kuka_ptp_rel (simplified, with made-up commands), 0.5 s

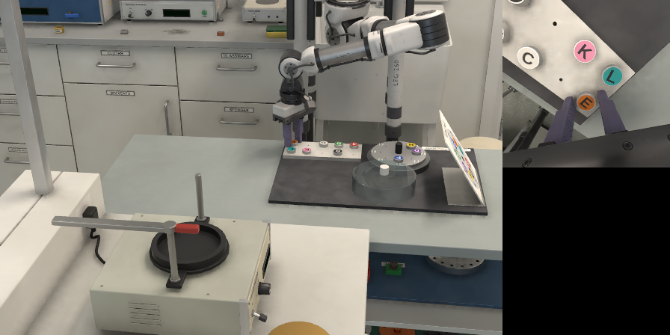R joints -45 106 95 135 81 76 38, 554 -125 32, -1 1 -100, 81 -58 -1, 31. Torso joints 623. Camera 2354 97 909, -87 -17 -47, -17 98 -4

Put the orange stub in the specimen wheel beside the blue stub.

PTP_REL {A1 0.12, A2 -0.02, A3 0.06, A4 -0.08, A5 0.01, A6 0.01, A7 -0.02}
GRIP(0.5)
